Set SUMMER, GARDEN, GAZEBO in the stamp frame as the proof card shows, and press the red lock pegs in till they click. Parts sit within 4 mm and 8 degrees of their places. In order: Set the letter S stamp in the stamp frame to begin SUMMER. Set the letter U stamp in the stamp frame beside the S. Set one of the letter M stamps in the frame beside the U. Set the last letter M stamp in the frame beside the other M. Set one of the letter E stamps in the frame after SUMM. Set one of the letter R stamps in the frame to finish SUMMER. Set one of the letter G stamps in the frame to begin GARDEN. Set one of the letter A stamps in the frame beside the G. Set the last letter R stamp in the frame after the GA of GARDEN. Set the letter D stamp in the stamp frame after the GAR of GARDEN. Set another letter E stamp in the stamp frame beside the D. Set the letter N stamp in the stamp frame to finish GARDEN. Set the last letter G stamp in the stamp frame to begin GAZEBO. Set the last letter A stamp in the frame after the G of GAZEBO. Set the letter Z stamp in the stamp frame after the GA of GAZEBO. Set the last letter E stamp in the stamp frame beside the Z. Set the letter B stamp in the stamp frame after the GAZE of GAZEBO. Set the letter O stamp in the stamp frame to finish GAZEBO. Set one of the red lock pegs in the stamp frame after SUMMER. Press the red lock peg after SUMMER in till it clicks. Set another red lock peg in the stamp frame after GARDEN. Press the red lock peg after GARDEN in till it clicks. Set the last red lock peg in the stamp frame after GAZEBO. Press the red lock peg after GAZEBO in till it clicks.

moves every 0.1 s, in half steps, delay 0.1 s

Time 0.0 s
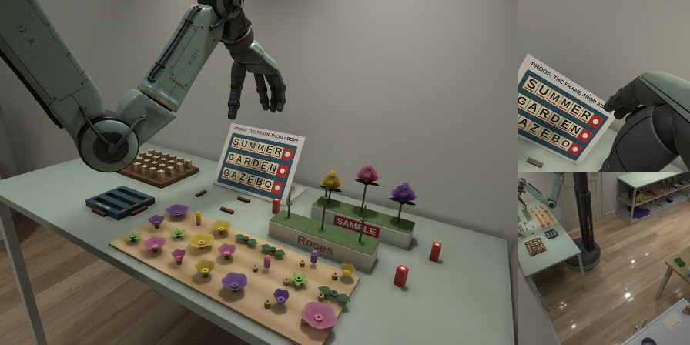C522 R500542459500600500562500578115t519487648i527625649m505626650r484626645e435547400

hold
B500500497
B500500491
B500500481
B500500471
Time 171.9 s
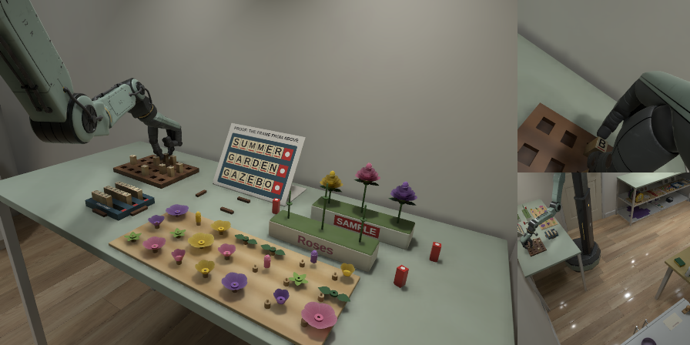C522 R424599533501600502558497581009t519536648i521576650m508552589r487548580e407541418

Rt500503500i500496500
Rt500504500i500495500
Rt500504500i500494500
Rt500504500i500495500
Rt501503499i501496498
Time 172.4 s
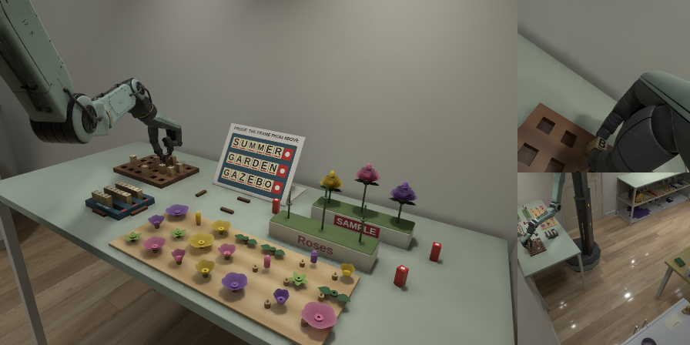C522 R424599533501600502558497581004t519539649i521572651m508552589r487548580e407541418

Rt501508497i502491496m500500497r500500497
Rt501513496i502486495m500500496r500500496
Rt501514496
R500498500i502487496m500500496r500500497
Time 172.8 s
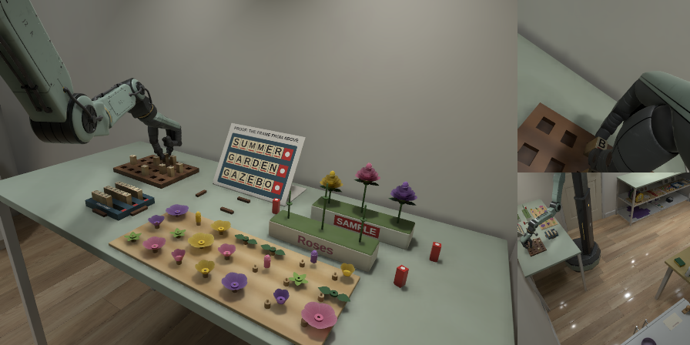C522 R424599533501600502558497581002t519540648i522570650m508553586r487548577e407541418

R500492500t502513496m500500496r500500497
R500484500m500500496r500500497
R500478500m500500496r500501497
R500470500m500500496r500501497
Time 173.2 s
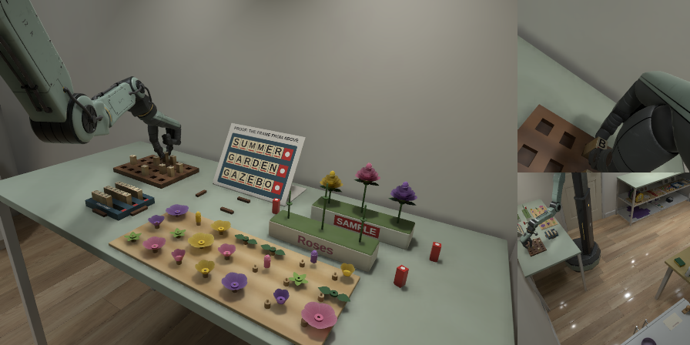C522 R424597533501600502558497582002t519540648i521570650m508553581r487548573e407541418

R500462500
R500464500m500501497r500501497
R500474500
R500484500
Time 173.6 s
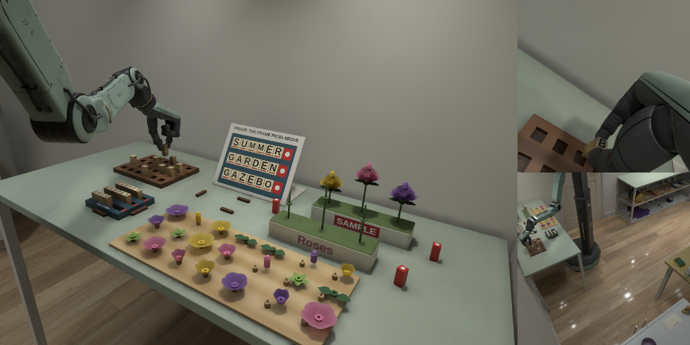C522 R424590533502600502558497581002t519540648i521570650m508553577r487550570e407541419

Rr500502499
R500498500
hold
hold
R497490483504500500500
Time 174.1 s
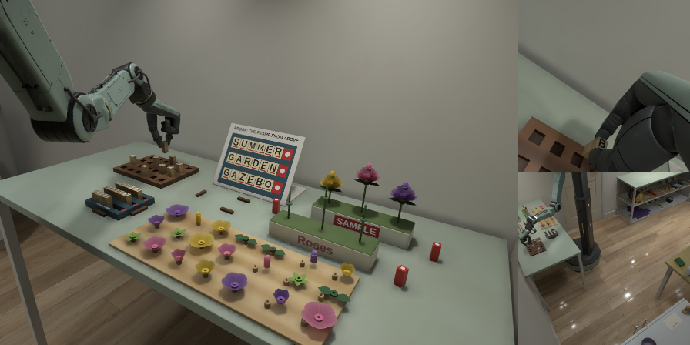C522 R424588533502600502558497582002t519540648i521570650m508554576r487552568e407541419

R495480463509500500500
R492480437508502497500
R489482418506502496500
R486488397503502497500
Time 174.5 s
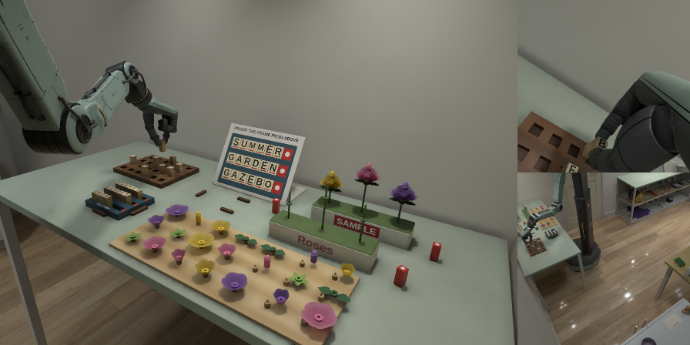C522 R423585526502600507558493581002t519540648i521570650m508554576r487552568e407546410

R486494383501504498500
R484498378
R485498376
R485500376
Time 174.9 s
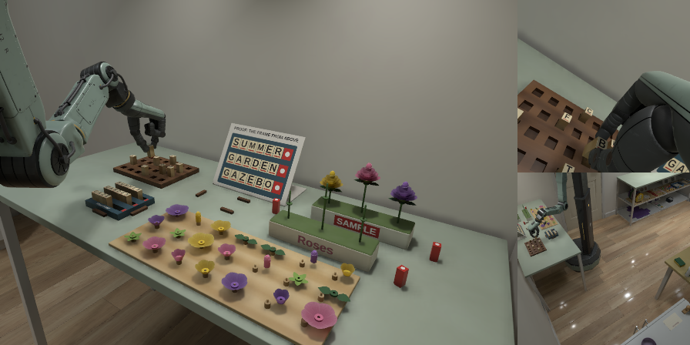C522 R420582502504599510560490580002t519540648i521570650m508554576r487552568e406554387

R485504376496500500500
R485506376494500499500
R486510379493498501500
R486516388493498501500
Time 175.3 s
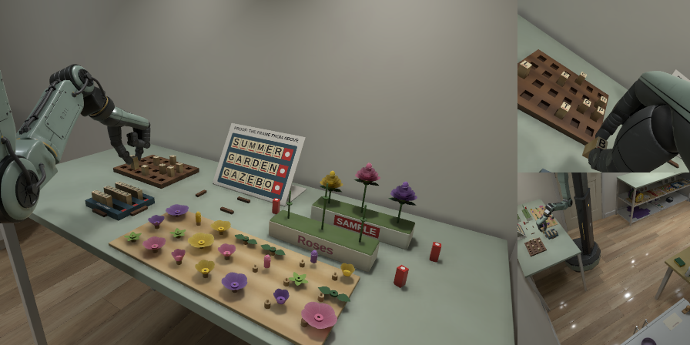C522 R416583471505600508560491580002t519540648i521570650m508554576r487552568e408555355

R485522398493498501500
R489532420493496501500
R490538440494496504500
R493538464
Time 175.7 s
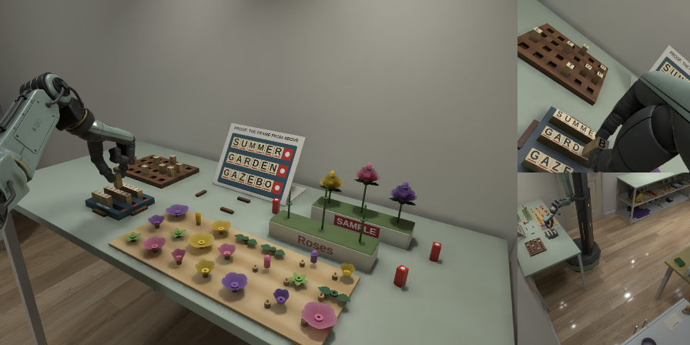C522 R413588451504600504558495582002t519540648i521570650m508554576r487552568e411551337

R493534481497500503500
R496522494
hold
R500500500
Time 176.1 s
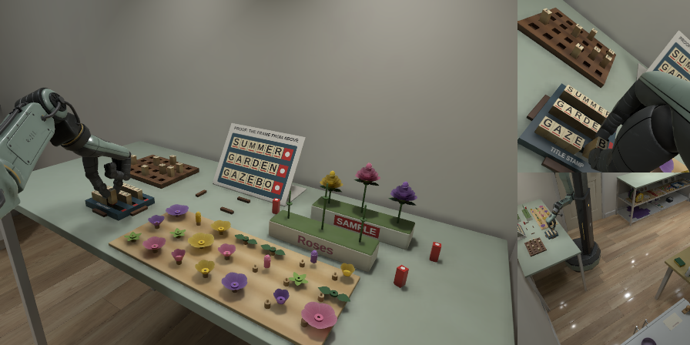C522 R412594447502600502557497582002t519540648i521570650m508554576r487552568e412550334

hold
hold
R497502503499504502500
R493504506498506504500t503513496
R493506506498506504500
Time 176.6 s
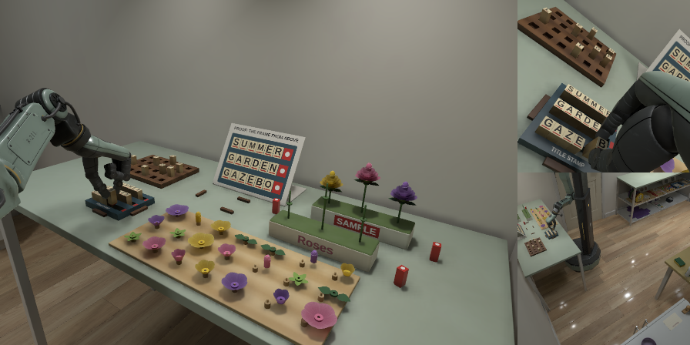C522 R412594447501600502559498581002t519540648i521570650m508554576r487552568e412551335

R497510503
R500510500
R500510500
R500512500
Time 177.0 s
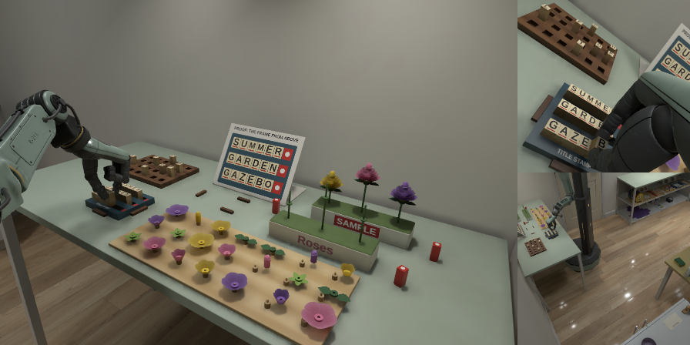C522 R411596448500600501561499579002t520540648i521570650m508554576r487552568e412551337

R500512500
R500512500
R500512500
R500510500
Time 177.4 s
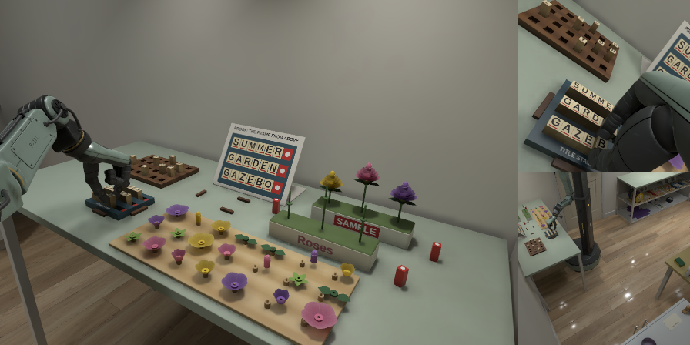C522 R411599448500600501561499579002t520541648i522570650m508554576r487552568e412551336

R500508500
hold
hold
R499500497t501509497i501491497
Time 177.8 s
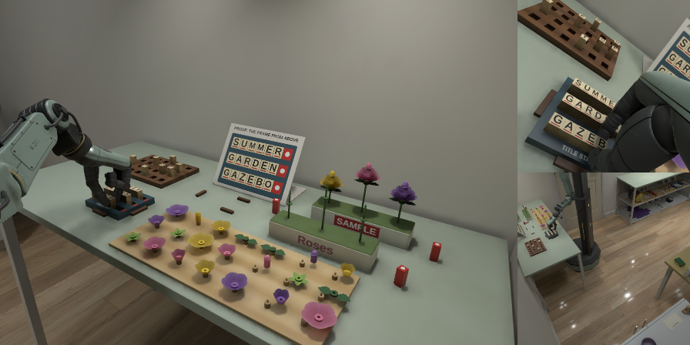C522 R411600448500600501561499579002t520540648i522570650m508554576r487552568e412551336

Rt500503499i500497499
R499500497t500499500i501500500
R497498497i500501500
Rt500499500
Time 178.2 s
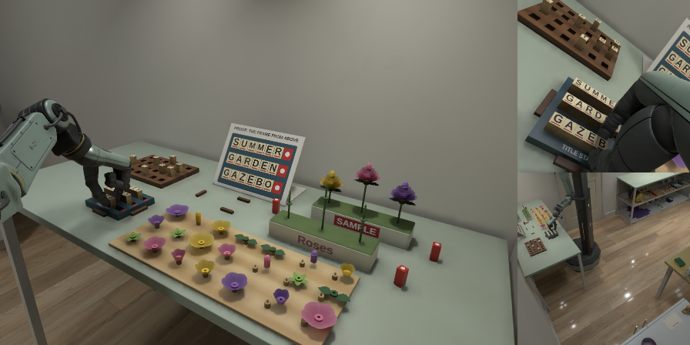C522 R410600448500600501561499579004t520539648i522572650m508554576r487552568e413551336

R500496500t500499500i499500500
R500490500t500497500i499501499
R500482500i500501499
R500476500t501499500
